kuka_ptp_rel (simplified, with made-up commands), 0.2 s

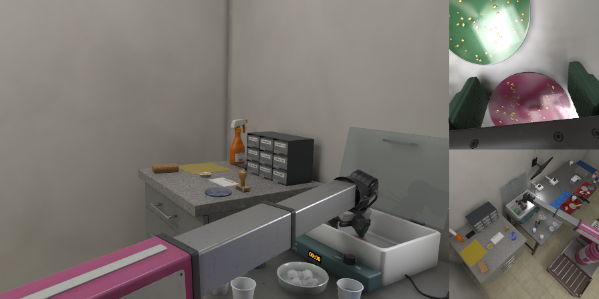R joints 77 93 249 261 18 -83 118, 238 -1039 804, 34 -9 -94, -27 -96 0, 94. Camera -512 -153 1247, 85 -50 -17, -51 -86 1

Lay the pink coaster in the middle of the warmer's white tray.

PTP_REL {A1 -0.05, A2 1.04, A3 0.3, A4 0.2, A5 0.01, A6 -1.07, A7 0.14}
